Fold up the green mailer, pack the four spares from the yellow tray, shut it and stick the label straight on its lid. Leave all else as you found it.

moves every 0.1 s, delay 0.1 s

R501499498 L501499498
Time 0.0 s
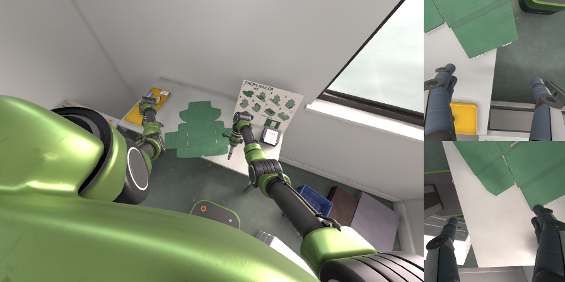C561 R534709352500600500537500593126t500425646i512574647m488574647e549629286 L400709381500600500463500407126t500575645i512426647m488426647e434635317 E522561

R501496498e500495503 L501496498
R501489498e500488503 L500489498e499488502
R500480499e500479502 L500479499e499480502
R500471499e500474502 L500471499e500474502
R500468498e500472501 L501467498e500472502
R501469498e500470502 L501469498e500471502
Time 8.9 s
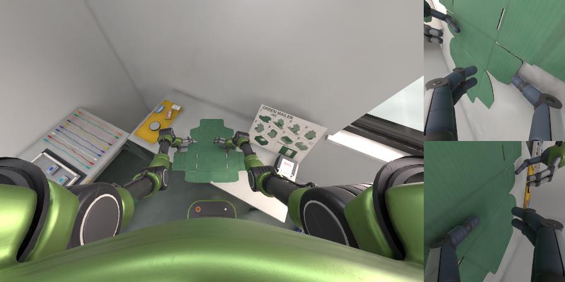C562 R510736367420555525448416516055t500466645i512538646m488538646e552646282 L456737367567571523433570478059t500538645i512462646m488462646e440646281 E500562

Rt500485501 L512479497501501496500
Rt500485501 L516468496502500492500
Rt500484501 L522461497504500487500t500494500
Rt500483501 L528464496507501482500t500490500
L533472495509501478500t500485500
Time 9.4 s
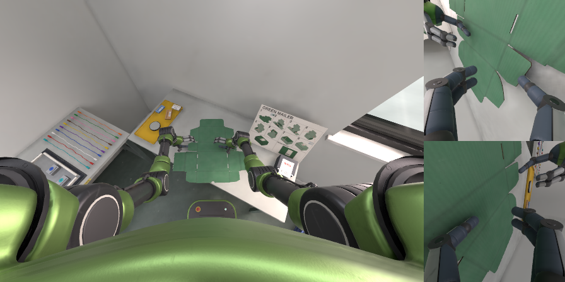C562 R511736368420555525447417516057t500463645i512538646m488538646e552647282 L460729366570568524435574480072t500551645i512462646m488462646e442649276 E500562

Rt500484501 L532482495511502474500t500484500
Rt500484501 L530491494511501473500t500486500
L525500495511501472500t500495501
Rt500484501 L518504496511500473500t500502501
L513507496511499473500t500507502
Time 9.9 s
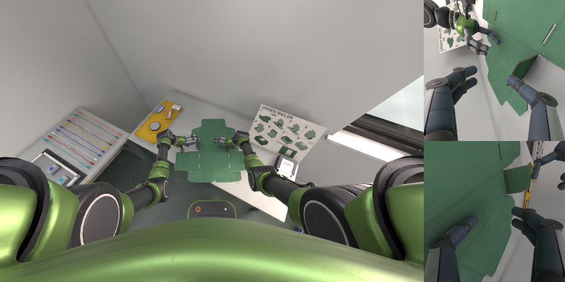C562 R511736368420555525447417516058t500462646i512538646m488538646e552646283 L471720366586541529460591492049t500528644i512462646m488462646e441650271 E500562

L512508495512498475500t500510502
Rt500482500 L514513494516498480500t500513502
L517517493519498487500t500510501
Rt500481499 L519520493518498497500t500508500
L520521494513498506500
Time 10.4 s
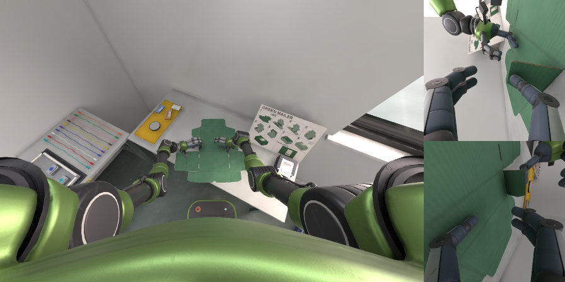C562 R511736368421555525447417516057t500463646i512538646m488538646e552647283 L477723364594507534489599510059t500538646i512462646m488462646e439649276 E500562

L520519497505499515500
R500502496t500481499 L518516499498499520500
R505486495500500500500t500480500 L516514502494500523500t500501500
R514470494499500498500 L514513503492500523500
R532466495498501495500 L510513503494499518500t500499500
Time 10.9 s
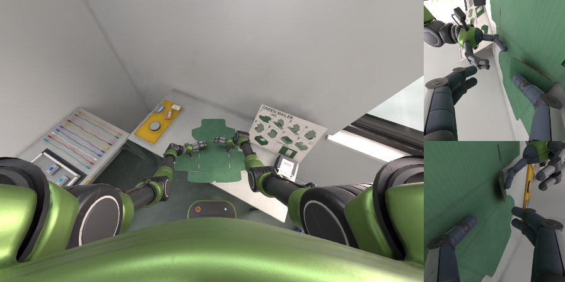C562 R511735368420555525447416516061t500459646i512538646m488538646e552647281 L485731362591520536473595517063t500542646i512462646m488462646e443650271 E500562

R548471497497501493500t500495499 L506513501
R559481498497501491500t500512500 L503511499
R564488500497500490500t500516500
R566492500496500489500t500514500 Lt500508500
R564494501496500490500 Lt500510501
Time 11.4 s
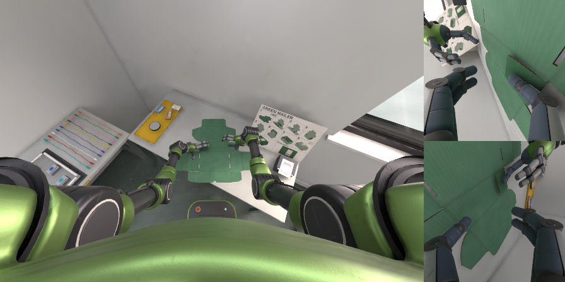C562 R528725367426563524440422519067t500453646i512538646m488538646e556650275 L486735364586536536458590512053t500533645i512462646m488462646e445651270 E500562

R547496500497500492500 Lt500513501
R528497500 Lt500515501
Rt500501500 Lt500516501
L502503497499501499500t500518501
Lt500519501
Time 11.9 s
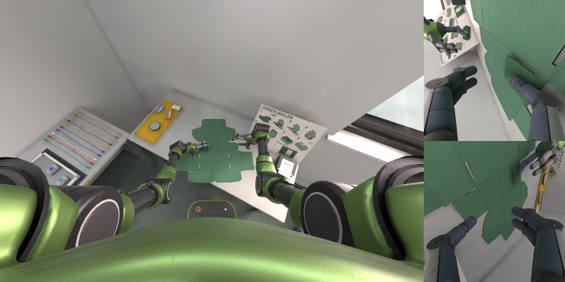C562 R545724367432570522433429521060t500460645i512538646m488538646e559649276 L486735364586536536457590512053t500532644i512462646m488462646e445651270 E500562

Lt500520501
Lt500521501
R501503500 Lt500522501
R506520501 Lt500523501
R512538503 Lt500524501
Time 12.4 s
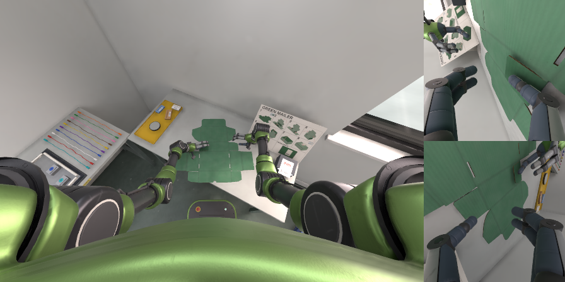C562 R545724367433571522433429521060t500461646i512538646m488538646e559649277 L486735364586536535457590512054t500534645i512462646m488462646e445650271 E500562

R512543503 Lt500525500
R508537502500499500500 Lt500526500
R500522501 Lt500526500
R494511500 Lt500527499
R489503500 Lt500528499
